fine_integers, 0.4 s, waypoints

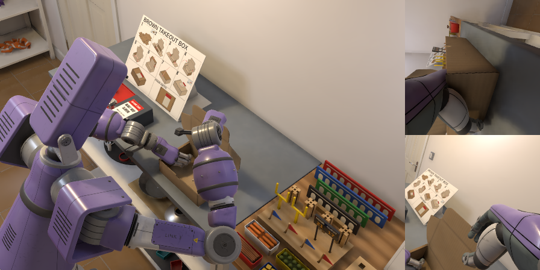R 517 -61 276, 20 31 -93, 81 48 33, 29, tips 15 25 124, 21 69 126, 4 69 125, -12 69 122. L 522 94 19, 76 0 -65, -1 100 -1, 30, tips 15 -23 125, 20 -68 125, 4 -69 125, -12 -70 122. Base. Camera -172 -847 1272, 46 55 -69, 77 -63 1
51690,-6122,27566,14791,26797,5825,2889,1507,2517,12440,2092,6896,12550,419,6914,12531,-1199,6914,12168,52156,9438,1888,-236,22838,-95,3009,1472,-2301,12476,2028,-6758,12528,428,-6862,12496,-1243,-6968,12156,0,0,0

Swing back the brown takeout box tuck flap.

55458,-3911,29817,19108,24826,6263,2927,1527,2552,12460,2094,6890,12552,416,6844,12526,-1201,6909,12171,52117,9569,725,-215,22740,38,2658,1633,-2744,12405,2288,-7002,12615,424,-6896,12504,-1246,-6960,12160,-2,-6,-4
